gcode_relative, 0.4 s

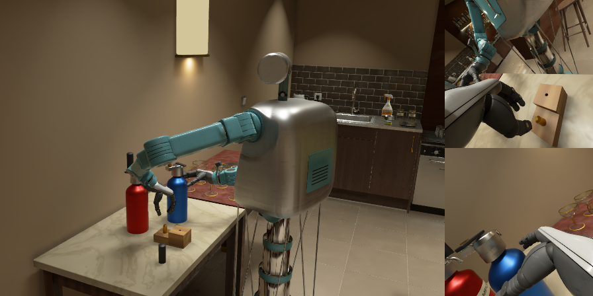R 439 140 1049, 38 89 -24, 92 -40 0, 96, tips 15 -13 123, 21 106 124, 4 106 125. L 339 341 988, 0 1 -100, 20 98 1, 31, tips 15 -24 125, 24 -70 126, 6 -70 126. Base. Camera -866 1311 1668, 65 -71 -25, -73 -68 3

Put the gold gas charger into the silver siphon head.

T2 G91 G1 X-2.9 Y2.5 Z-23.5 A-0.2 B-0.1 C0.6 S31.7
